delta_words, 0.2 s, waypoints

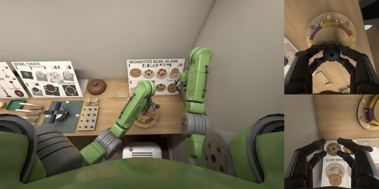R 264 582 384, 0 100 -1, -100 0 0, 27, tips 18 -22 147, 18 21 147, -18 21 147, -18 -21 146. L 18 677 272, 0 100 0, -48 0 -88, 23, tips 19 19 146, 18 -20 146, -18 -19 146, -18 19 146. Base. Head 0 60. Camera 793, 0 87 49, 100 0 0

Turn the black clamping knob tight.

R right 0 tipaway 0 open 1t500500500i500500500m500500500r500500500 L up 1 cw 28 close 15t499477489i500534483m500532484r500467483 B500500500
